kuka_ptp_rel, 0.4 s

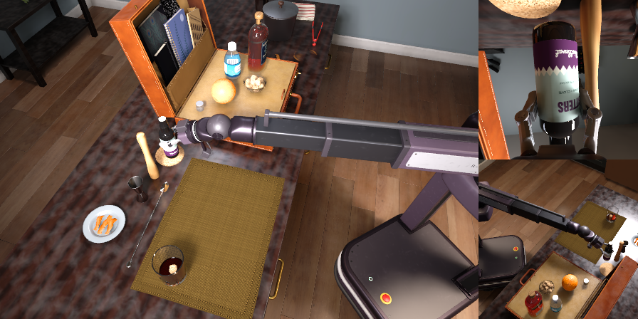R joints 36 170 169 -6 -25 7, 849 -593 139, 70 -57 -43, 63 78 0, 45. Torso joints 623. Camera 960 118 895, -28 -55 -79, -89 47 -1

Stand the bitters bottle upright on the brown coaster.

PTP_REL {A1 1.55, A2 12.4, A3 12.5, A4 -4.30, A5 0.06, A6 5.21}
GRIP(35.1)
